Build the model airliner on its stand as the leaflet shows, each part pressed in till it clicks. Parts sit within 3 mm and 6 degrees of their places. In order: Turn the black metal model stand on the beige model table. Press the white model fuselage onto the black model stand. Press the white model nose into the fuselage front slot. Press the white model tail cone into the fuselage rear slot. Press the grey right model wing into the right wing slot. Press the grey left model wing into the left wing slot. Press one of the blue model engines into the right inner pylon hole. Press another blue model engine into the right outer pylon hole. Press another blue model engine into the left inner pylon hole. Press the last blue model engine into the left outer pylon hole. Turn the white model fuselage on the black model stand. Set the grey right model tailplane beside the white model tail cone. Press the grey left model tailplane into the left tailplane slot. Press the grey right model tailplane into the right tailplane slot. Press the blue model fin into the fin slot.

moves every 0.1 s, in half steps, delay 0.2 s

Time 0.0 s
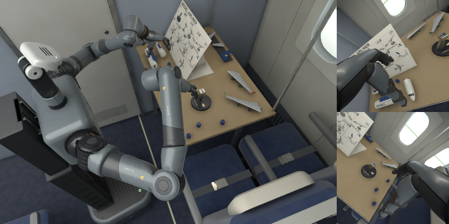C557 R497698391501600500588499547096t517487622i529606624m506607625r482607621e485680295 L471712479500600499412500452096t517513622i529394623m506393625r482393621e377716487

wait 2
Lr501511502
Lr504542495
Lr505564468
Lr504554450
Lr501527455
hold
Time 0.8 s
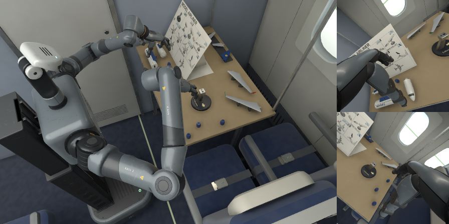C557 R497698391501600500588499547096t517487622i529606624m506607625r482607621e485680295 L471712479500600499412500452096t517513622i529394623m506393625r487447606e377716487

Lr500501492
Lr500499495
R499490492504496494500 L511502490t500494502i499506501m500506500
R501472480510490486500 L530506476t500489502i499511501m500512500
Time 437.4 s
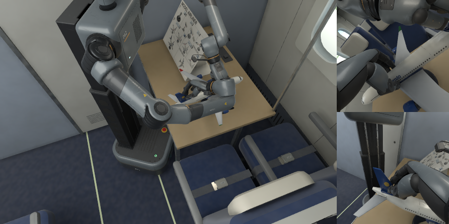C557 R506729414446583486455486588000t518542623i524557625m506555625r486543556e476675356 L548737436510599496456509589033t516477623i526427625m506427624r486457556e521651537

R500496500 L501500504
R500494500
R500494500
hold
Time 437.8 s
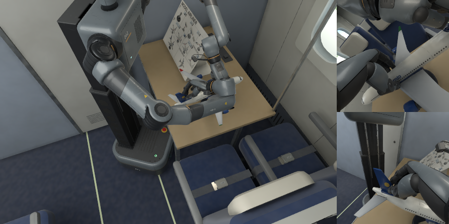C557 R506728414446583486456486589000t517542623i524557625m506555625r486543556e476675354 L548737436509599496456508589034t516477623i526427625m506427624r486457556e520651537

L499500503
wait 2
Rt504527487i499486494m500486492 Lt504473492i499516496m500514496
Rt500501500i500499500m500499500 Lt500499500i500501500m500501500
Rt500499500i500501500m500501500 Lt500501500i500499500m500499500
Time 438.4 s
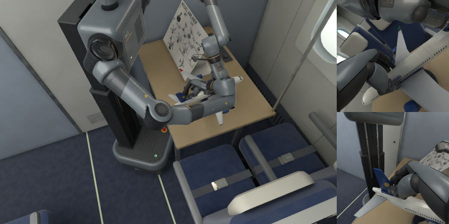C557 R506728414446583486456486589000t517541623i524557625m506555625r486543556e476675354 L548737436509599496456508589034t517477623i526427625m506427625r486457556e520651537

Rt500499500i500502500m500501500 Lt500501500i500499500m500499500
Rt500500499i500502499m500502499 Lt500502500i500499500m500499500
Rt500499499i500503499m500503499 Lt500502500i500498500m500498500
Rt500491499i501508500m500508499r500499504 Lt500510499i501493499m500492499r500501504
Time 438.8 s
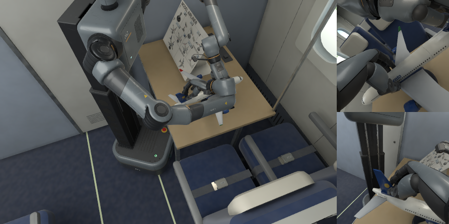C557 R506727414447583486456486589004t517538624i525560625m506557625r486543556e476675354 L548737436510599496456508589040t517480623i526424625m506424625r486457556e520651537

Rt500488499m500508500r500499505 Lt500511500i501488499m500487499r500503506
Rt500490500i500504500r500499505 Lt500508500i501492499m500491499r500502507
Rt500496500i500499500m500502500r500499505 Li500498500m500498500r500501506
R505492502t500500501i500499500r500499505 L500490500i500503500m500504500r500500504
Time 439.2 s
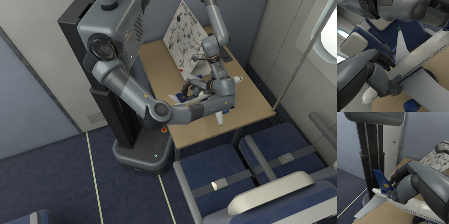C557 R506727414447583486456486589021t517528623i525567625m506565625r487542561e476675354 L548737436510599496456508589059t516489623i527414624m506413624r487459562e520651537

R514478508i500499500r500499504 L499474503r500500503
R521468511 L497460503
R524462514r500500501 L497452503
R525456506502500495500r500500501 L500448506499494503500
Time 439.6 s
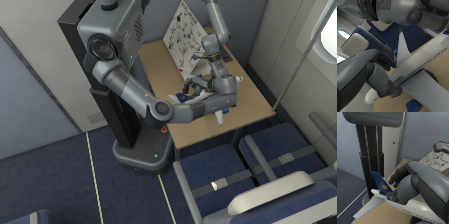C557 R509723415447583486456486589021t517528624i525565625m506565624r487540566e478673356 L547732436510599496456508589057t516490623i527417624m506417624r487459566e520648539

R526448490506502487500 L503446509498486507500
R524444472510504479500t500495500i501505500m500505500 L510446516498474513500
R519444453514506474500t500489500i501511500m500511500 L516448522499462520500
R516444439517506470500t500488500i501512500m500512500 L520454527498456524500
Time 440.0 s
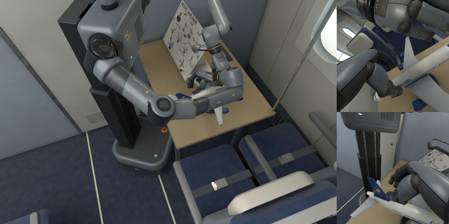C557 R515711413456590492456487589025t517526624i525567625m506567624r487540567e478668353 L549719439503600495443506582057t516490623i527417624m506417624r487459566e518642542

R515446435518506468500 L523458528496454525500
R513450436518506468500 L525466527496456525500
R513454436516506469500 L522474524497460522500
R510462447515506471500 L516482520498466518500
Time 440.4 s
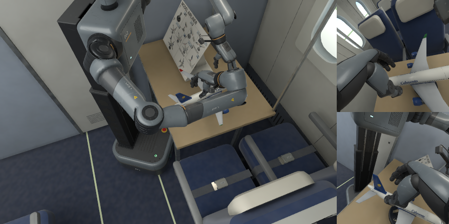C557 R519701401476597504456485589045t517516624i526577625m506578624r487540567e467662341 L552712444489599491422497562057t516490623i527417624m506417624r487459566e515639546

R507472461511504479500 L509488514498474513500e497490503
R503486478508502486500 L505492509499486509500e498490501
R501494491
L503500501500498500500
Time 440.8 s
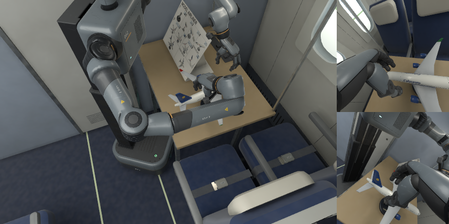C557 R521695392494599514457485589045t517516624i526578625m506578624r487540567e459659335 L554708447480597486412488546057t516490623i527417624m506417624r487459566e514637547

hold
hold
hold
hold
